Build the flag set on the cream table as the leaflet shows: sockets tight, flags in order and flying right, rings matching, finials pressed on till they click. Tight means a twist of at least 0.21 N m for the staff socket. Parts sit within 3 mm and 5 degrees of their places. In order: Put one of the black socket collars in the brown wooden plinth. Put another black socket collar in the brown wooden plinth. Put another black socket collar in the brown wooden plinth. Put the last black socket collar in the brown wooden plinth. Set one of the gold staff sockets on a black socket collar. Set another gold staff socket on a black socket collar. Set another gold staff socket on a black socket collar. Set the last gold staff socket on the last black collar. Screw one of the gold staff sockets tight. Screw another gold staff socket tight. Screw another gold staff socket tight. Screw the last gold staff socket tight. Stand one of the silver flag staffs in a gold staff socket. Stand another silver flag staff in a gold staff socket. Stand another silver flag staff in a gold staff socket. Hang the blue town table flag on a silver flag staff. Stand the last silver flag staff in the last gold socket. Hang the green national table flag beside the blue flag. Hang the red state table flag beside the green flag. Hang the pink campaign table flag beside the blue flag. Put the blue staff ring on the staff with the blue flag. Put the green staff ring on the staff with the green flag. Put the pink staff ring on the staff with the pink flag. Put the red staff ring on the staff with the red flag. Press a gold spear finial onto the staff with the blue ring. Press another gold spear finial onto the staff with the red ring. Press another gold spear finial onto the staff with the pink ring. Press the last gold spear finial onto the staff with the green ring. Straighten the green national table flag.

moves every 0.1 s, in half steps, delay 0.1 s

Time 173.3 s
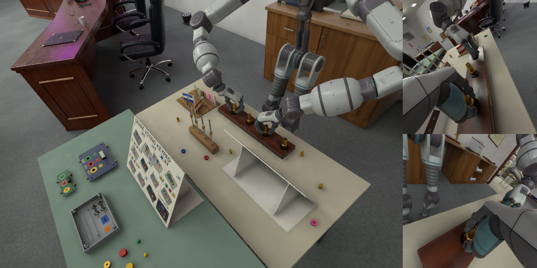C547 R519741517500600501588501453018t522537653i534575654m509576654e480653630 L557741466500600499583500444017t523463653i534424655m509425654e676636430

R501500499497562500500e512514559 L500498500501562499500t498488497e452512495
R501500499497568500500e525532563 L500498500500568497500
R500500500499570501500 L499498501499572499500
R500500500499570501500 L499498501499572499500
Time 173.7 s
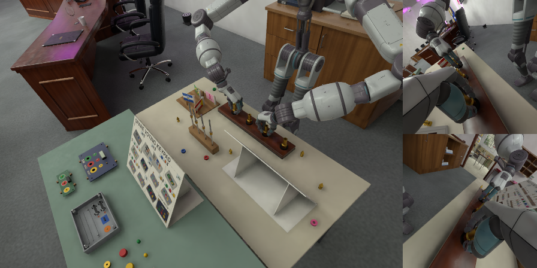C547 R519740517500600501559500419018t522537653i534575654m509576654e483656642 L557741466499600500551500414017t522462653i534424655m509425654e667638429

R501500499497572503500e543552547 L500498500500572497500
R501500499497576503500 L500498500499576496500
R501500499499580501500 L499498501497580497500e417510500
R501500499499586501500 L499498501497586497500
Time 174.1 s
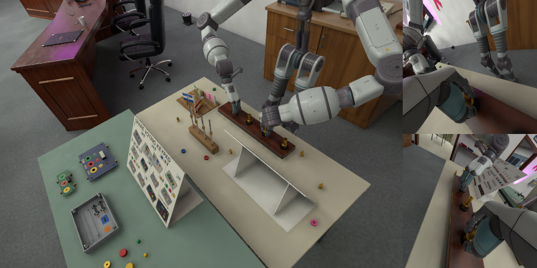C547 R520740517501600501510501400018t521537653i534574654m509576654e491666652 L557741466499600501500501400017t522462653i534424655m509425655e654642429

R501500499499592504500 L499498501497592497500
R501500499499596504500 L499498501497596497500e411500508
R501500499501598504500 L500498503497596497500
R501498499501596504500 L500498503494596497500
